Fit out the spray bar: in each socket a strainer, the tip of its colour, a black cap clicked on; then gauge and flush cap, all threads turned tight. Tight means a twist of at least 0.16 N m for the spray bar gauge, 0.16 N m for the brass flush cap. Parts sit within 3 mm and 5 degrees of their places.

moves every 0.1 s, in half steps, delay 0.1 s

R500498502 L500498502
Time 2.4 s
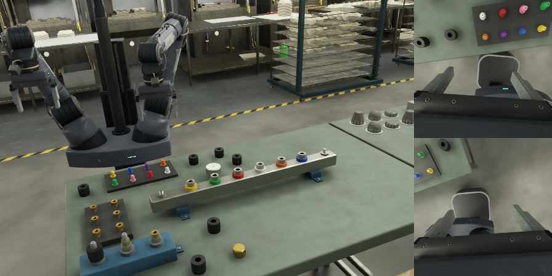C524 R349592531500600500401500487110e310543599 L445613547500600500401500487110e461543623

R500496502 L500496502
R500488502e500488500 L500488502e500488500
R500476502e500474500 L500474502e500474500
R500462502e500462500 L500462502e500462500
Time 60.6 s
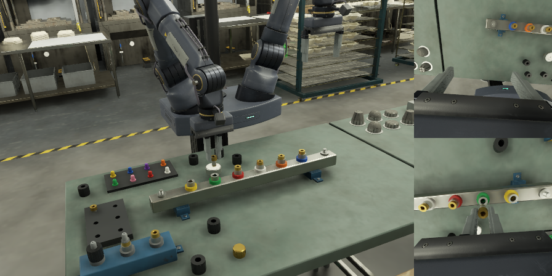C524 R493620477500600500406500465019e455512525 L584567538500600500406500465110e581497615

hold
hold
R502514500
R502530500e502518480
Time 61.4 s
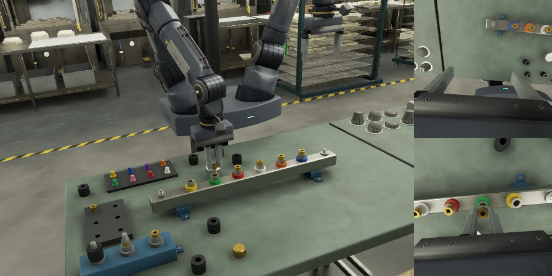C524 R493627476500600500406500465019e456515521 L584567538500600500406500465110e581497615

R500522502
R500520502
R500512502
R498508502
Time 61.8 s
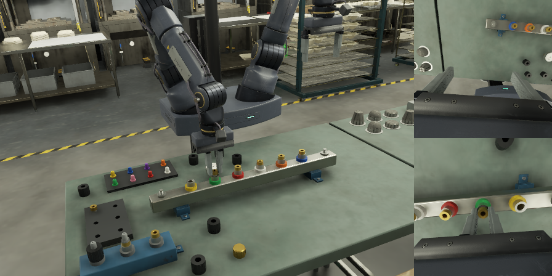C524 R493631476500600500406500465019e457518519 L584567538500600500406500465110e581497615

hold
hold
R500500502
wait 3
R500500502500500500514
hold
hold
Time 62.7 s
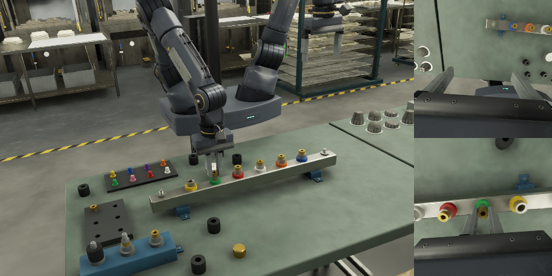C524 R493632476500600500406500465019e458518518 L584567538500600500406500465110e581497615

hold
hold
R500498502
R500488502
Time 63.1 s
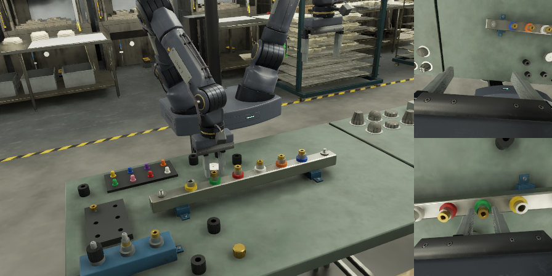C524 R493633476500600500406500465033e458518518 L584567538500600500406500465110e581497615

R500472502
R482462500
R450466495
R418476490
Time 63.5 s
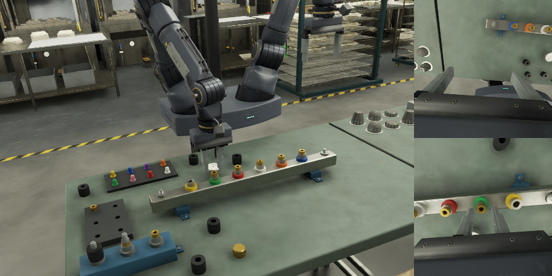C524 R491627476500600500406500465033e456516521 L584567538500600500406500465110e581497615

R401488486
R392496487
R388500486
R392504487
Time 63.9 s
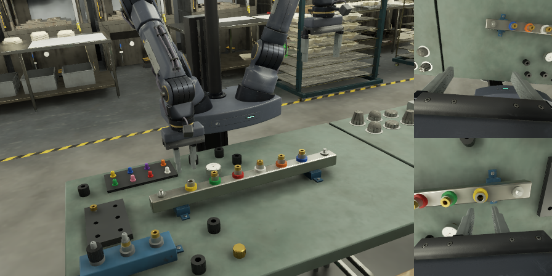C524 R471625473500600500406500465033e445514524 L584567538500600500406500465110e581497615

R388506486500500500500
R390508486
R390510486
R392512487
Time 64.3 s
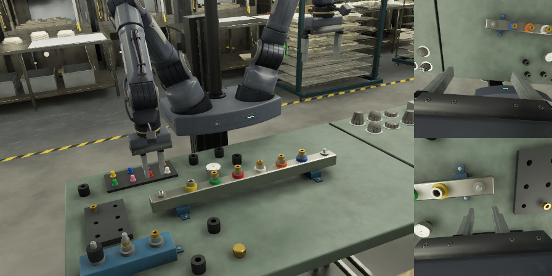C524 R448627470500600500406500465033e436515526 L584567538500600500406500465110e581497615

R390514486
R392518487
R390522486
R400522488
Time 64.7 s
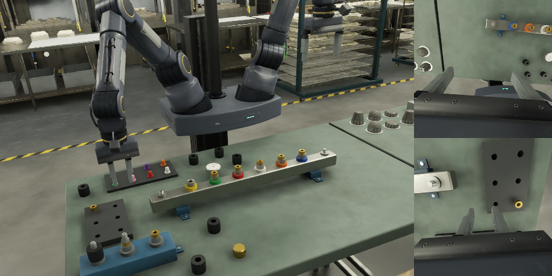C524 R425631467500600500406500465033e427519526 L584567538500600500406500465110e581497615

R410524491500500500500
R426526492
R444526494
R462524496
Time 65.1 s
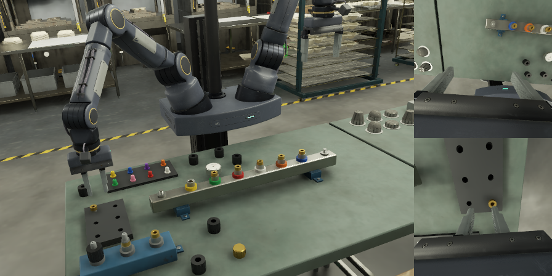C524 R410635465500600500406501465033e420526524 L583567538500600500406500465110e581497615

R480520500
R492514500
hold
hold
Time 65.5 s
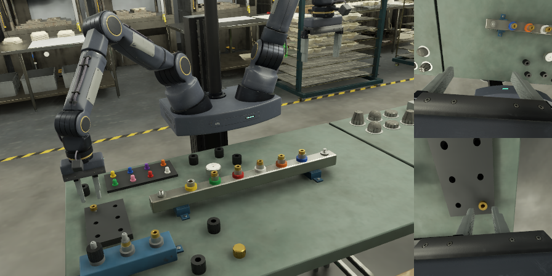C524 R404640464500600500406500465033e417531522 L583567538500600500406500465110e581497615

hold
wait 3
R503496503
hold
hold
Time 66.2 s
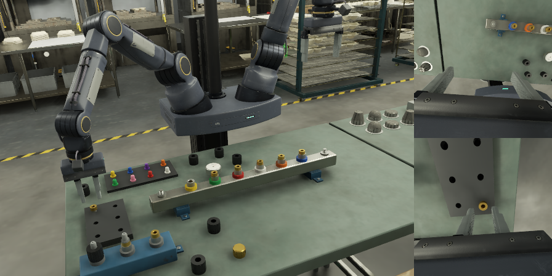C524 R404640464500600500406500465033e417530522 L583567538500600500406500465110e581497615

R500498502
R500500502
R500512502
R500526502
R500534502
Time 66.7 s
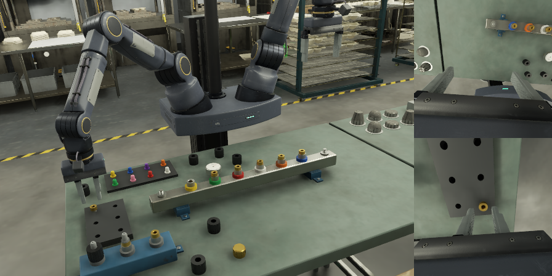C524 R404642464500600500406500465033e417531522 L583567538500600500406500465110e581497615

R500532502
R500522502
R500514502
R500506502
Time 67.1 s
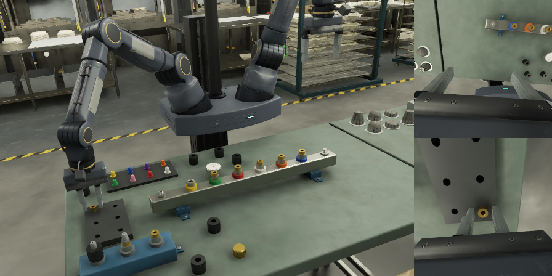C524 R404648464500600500406500465033e417535519 L583567538500600500406500465110e581497615

hold
hold
R502498502500500500478
hold
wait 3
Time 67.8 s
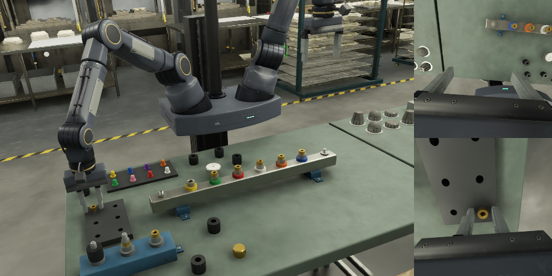C524 R404649464500600500406500465033e416536519 L583567538500600500406500465110e581497615

hold
R500494502
R500480502
R503464503
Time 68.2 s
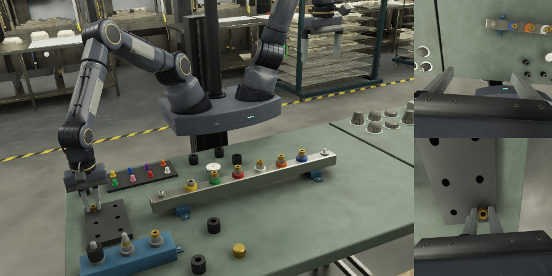C524 R404649464500600500406500465019e416536519 L583567538500600500406500465110e581497615

R518444504
R536434506
R562436507e525452524
R584444508e530454521
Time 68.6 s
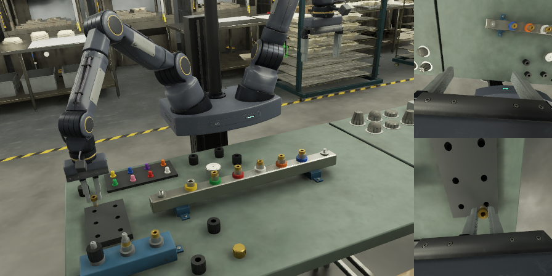C524 R407639464500600500406500465019e419529522 L583567538500600500406500465110e581497615

R598454511
R602460510
R604468511500500500500
R604472511
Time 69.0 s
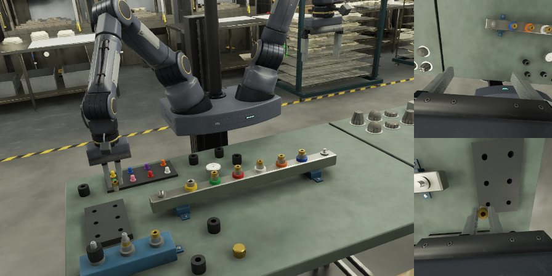C524 R425629466500600500406500465019e426520526 L584567538500600500406500465110e581497615

R606474511
R602478512
R604480511
R604480511
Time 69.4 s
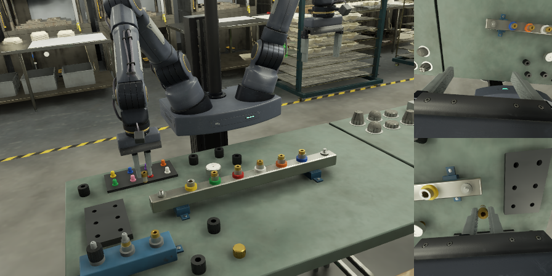C524 R447624467500600500406500465019e434515526 L584567538500600500406500465110e581497615

R596484511
R584486508
R568490507
R554492506
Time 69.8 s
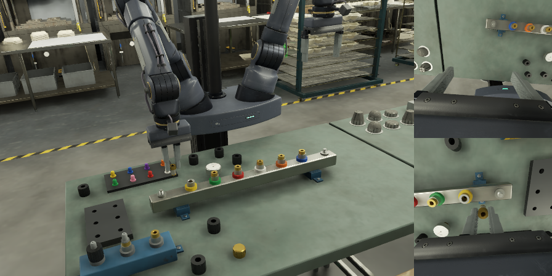C524 R466621469500600500406500465019e442514525 L584567538500600500406500465110e581497615

R540494507
R526496504
R512498503
hold
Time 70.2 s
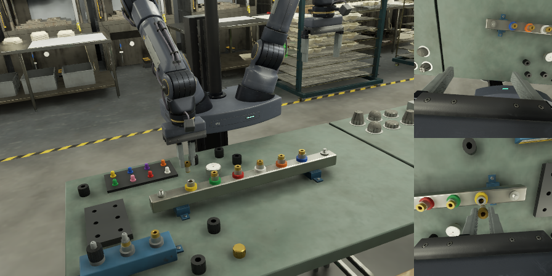C524 R475620470500600500406500465019e446513525 L584567538500600500406500465110e581497615

hold
R500498502
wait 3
R498500502
hold
hold
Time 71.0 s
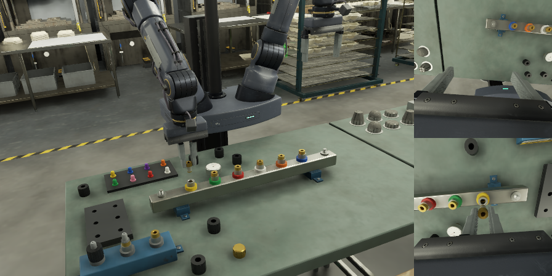C524 R476620470500600500406500465019e446513525 L584567538500600500406500465110e581497615

hold
R500512502
R502526502
R500534502
R500530500
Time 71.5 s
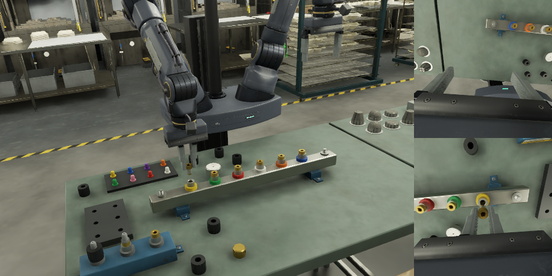C524 R476622470500600500406500465019e447515523 L584567538500600500406500465110e581497615

R500526502
R500524502
R500522502
R500520502
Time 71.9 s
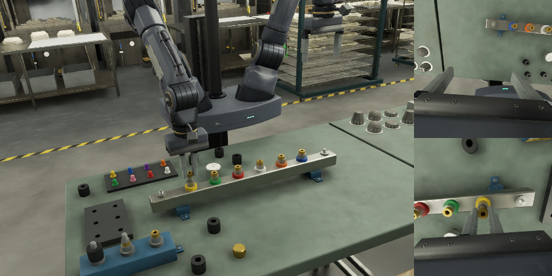C524 R476629470500600500406500465019e448517520 L584567538500600500406500465110e581497615

R500514502
R500508502
hold
R500500502
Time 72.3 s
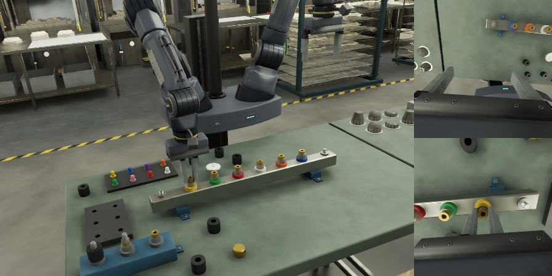C524 R476632470500600500406500465019e448519519 L584567538500600500406500465110e581497615

hold
hold
R500498502500500500514
hold
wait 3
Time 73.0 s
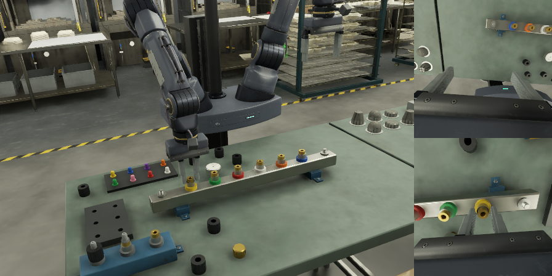C524 R476632470500600500406500465028e448519519 L584567538500600500406500465110e581497615

hold
R500490502
R500472502
R490454508498500500494
R472438516
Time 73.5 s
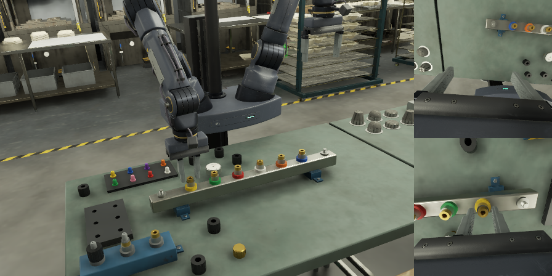C524 R476631470500600500406500465033e448518520 L584567538500600500406500465110e581497615

R449436528500500500500
R426444537
R412456546
R405462551
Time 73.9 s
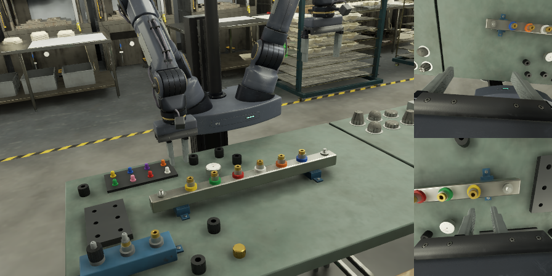C524 R469620473500600499406500465029e442510530 L584567538500600500406500465110e581497615

R405468551
R403472548
R401476550
R403478550
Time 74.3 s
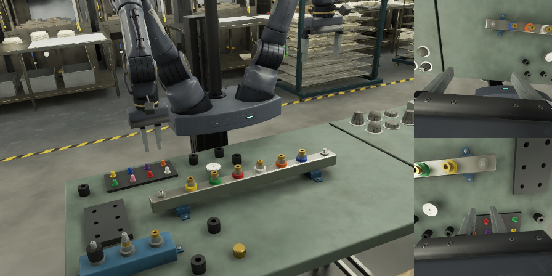C524 R447612484500600499406500465027e433504544 L584567538500600500406500465110e581497615

R407480549
R419484544
R428488538
R442490530
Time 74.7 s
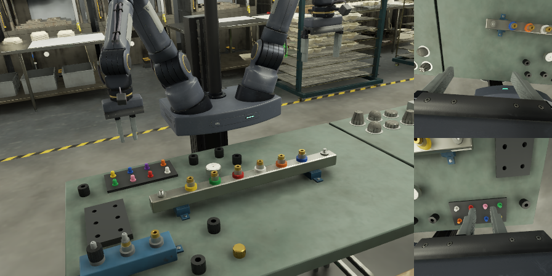C524 R430608493500600499406500465027e430501555 L584567538500600500406500465110e581497615

R456492523
R469494518
R483496511500498500500
R492498507
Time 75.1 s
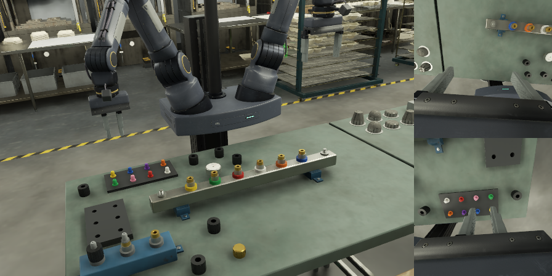C524 R418607499500600500406500465027e429500559 L584567538500600500406500465110e581497615

hold
hold
hold
B496502500
B485507500
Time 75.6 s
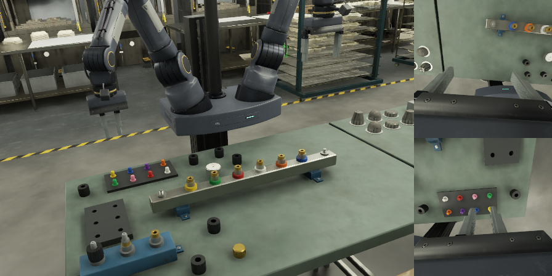C524 R417607499500600500407500464027e429500560 L584567538500600500406500465110e581497615

B470513499
B459518498
B455520498
B461517499
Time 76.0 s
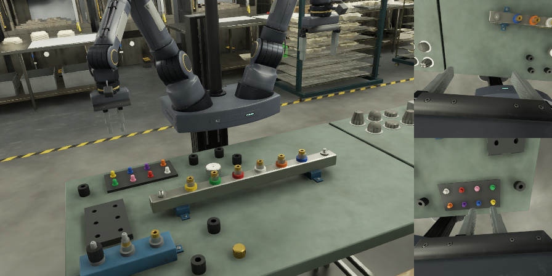C524 R418607510500600500407500464027e430499572 L584567549500600500406500465110e582497627

B475511499
hold
hold
hold
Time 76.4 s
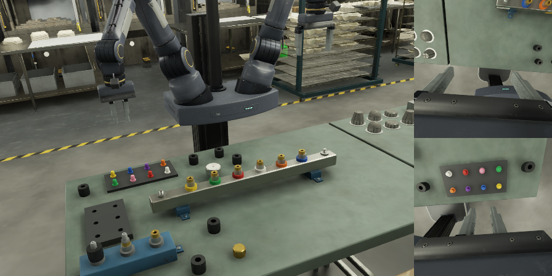C524 R418606524500600499406500465027e430500584 L585567562500600500406500465110e583497638

hold
hold
hold
hold
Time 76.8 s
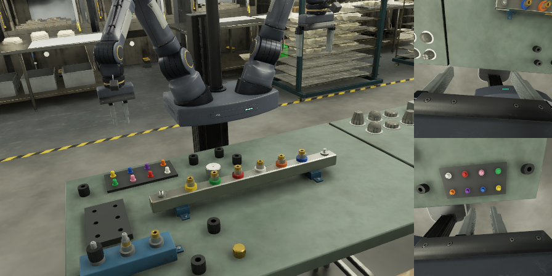C524 R418607523500600500406500465027e430499583 L584567560500600500406500465110e583497638

hold
R500512502
R500530502
R500552500
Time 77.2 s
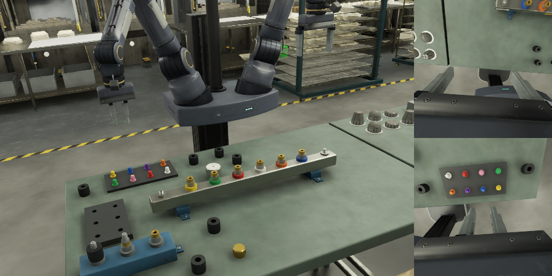C524 R418607523500600500406500465027e430500583 L584567560500600500406500465110e583497638

R500566498
R502580500
R502586500
R500582502
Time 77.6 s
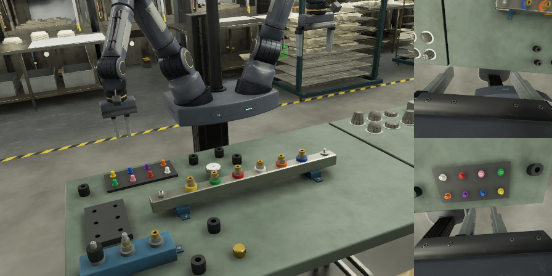C524 R418620522500600500406500465027e428504574 L584567560500600500406500465110e583497638

R500574502
R500558502
R502546502
R500530502
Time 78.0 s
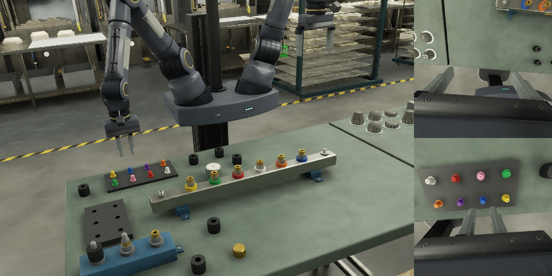C524 R418636522500600500406500465027e426511562 L584567560500600500406500465110e583497638

R502522502
hold
R502502502
R500498502
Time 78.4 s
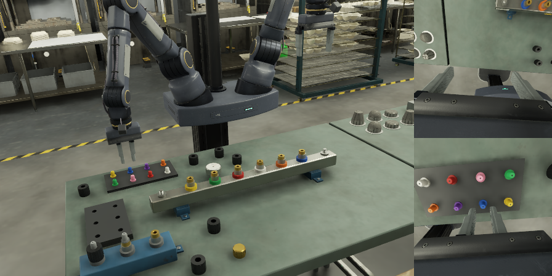C524 R418641522500600500406500465027e425514558 L584567560500600500406500465110e583497638

hold
R500500502
R500514502
R500528502
R500536502
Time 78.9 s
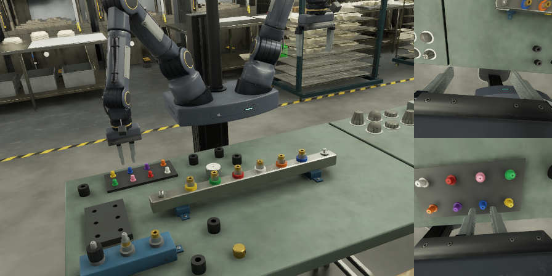C524 R418643522500600500406500465027e425514558 L584567561500600500406500465110e583497638

R500536502
R500528502
R500518502
R500506502
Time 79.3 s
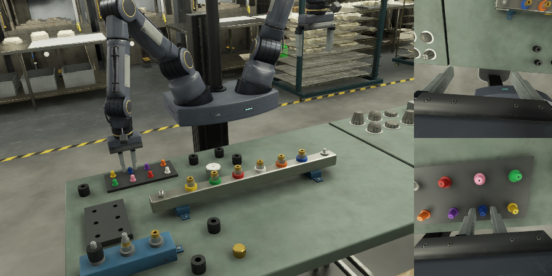C524 R418650522500600500406500465027e423519553 L584567560500600500406500465110e583497638

hold
hold
R502500502500500500480
hold
hold
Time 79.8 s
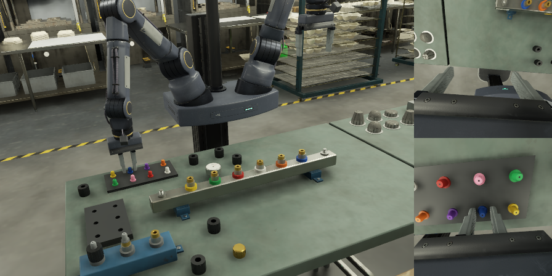C524 R418651522500600500406500465027e423520552 L584567560500600500406500465110e583497638

R500498502
hold
hold
R502488500
R502472500
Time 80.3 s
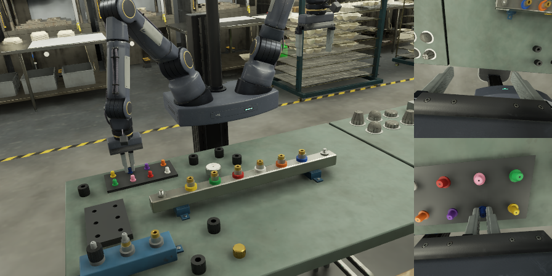C524 R418651522500600500406500465012e423520552 L584567560500600500406500465110e583497638

R516456500
R542446497
R569446495
R590450489
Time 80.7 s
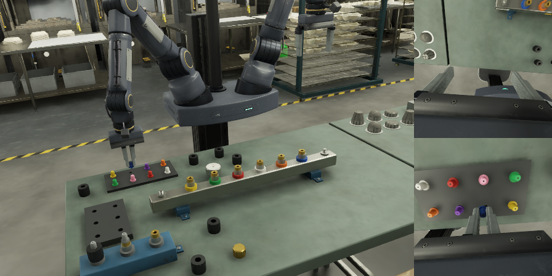C524 R422644522500600500406500465012e426515556 L584567560500600500406500465110e583497638

R601460489
R603468488
R607470487500502500500
R605474488
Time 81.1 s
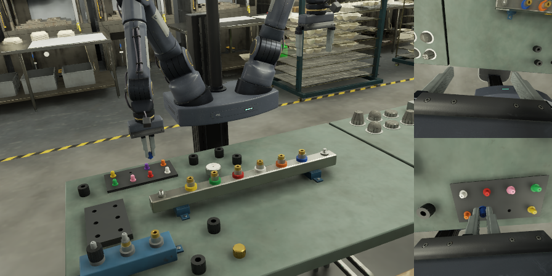C524 R442635519500600500406500465012e436509558 L584567560500600500406500465110e583497638

R607476489500500500500
R607480487
R607480487
R609482487
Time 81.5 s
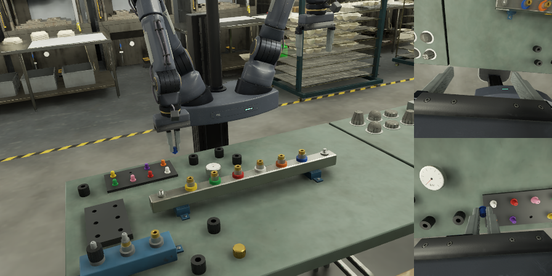C524 R463630516499600500406499465012e447507557 L585567560500600500406500465110e583497638

R609482487
R607484487
R607484487
R609484487
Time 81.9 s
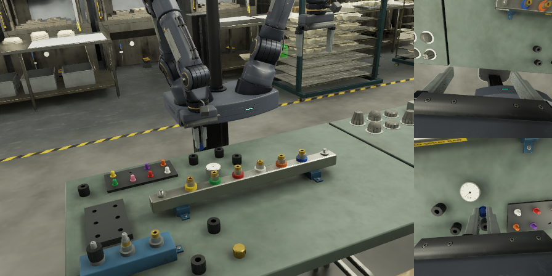C524 R485627513499600500406500465012e458508554 L585567560500600500406500465110e583497638

R609486487
R609486487
R609488487
R607488487
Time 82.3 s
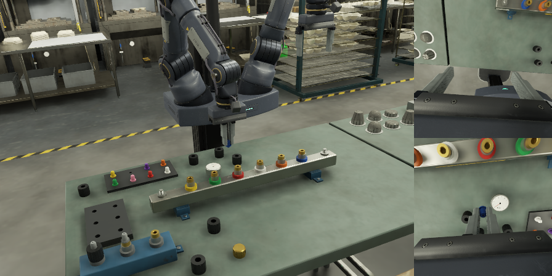C524 R508624510499600500406500465012e471511551 L585567561500600500406500465110e583497638

R607488487
R605488486
R605490486
R607490487
